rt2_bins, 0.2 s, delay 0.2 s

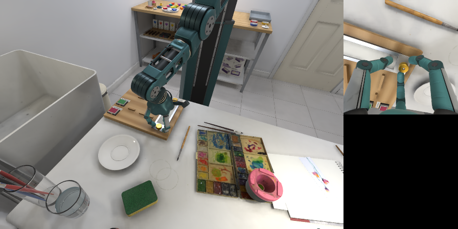R 362 -335 42, 0 1 -100, 73 -68 0, 42, tips 0 -29 152, 26 15 152, -25 14 152. Base. Camera 780 -392 539, -67 16 -72, 18 98 5

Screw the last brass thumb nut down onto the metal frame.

0 128 128 128 129 128 209 183 128 128 128 128 128 128 128 128 128 128 128 128
